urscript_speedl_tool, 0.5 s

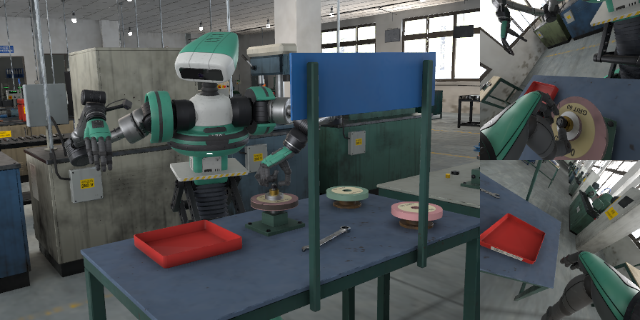R -413 243 1432, 1 100 0, 32 0 -95, 96, tips 15 -12 123, 21 106 124, 4 106 125, -13 107 122, -28 104 102. L 93 347 1467, 0 100 0, 100 0 -7, 15, tips 18 -25 106, 17 -69 107, 6 -43 74, -10 -40 66, -22 -39 60. Base. Camera 475, -1 17 99, 100 4 0

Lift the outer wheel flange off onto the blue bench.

speedl(in_tool([0.000, 0.000, 0.000, 0.00, 0.00, 0.00]), a=5) # right
rq_move(0) # right
set_thumb([0.000, 0.000, 0.000]) # right
set_index([0.000, 0.000, 0.000]) # right
set_middle([0.000, 0.000, 0.000]) # right
set_ring([0.000, 0.000, 0.000]) # right
set_little([0.000, 0.000, 0.000]) # right
speedl(in_tool([0.006, -0.005, 0.003, 0.02, -0.01, 2.15]), a=5) # left
rq_move(214) # left
set_thumb([0.000, 0.000, 0.000]) # left
set_index([0.000, 0.000, 0.000]) # left
set_middle([0.000, 0.000, 0.000]) # left
set_ring([0.000, 0.000, 0.000]) # left
set_little([0.000, 0.000, 0.000]) # left
set_base([0.000, 0.000, 0.000])
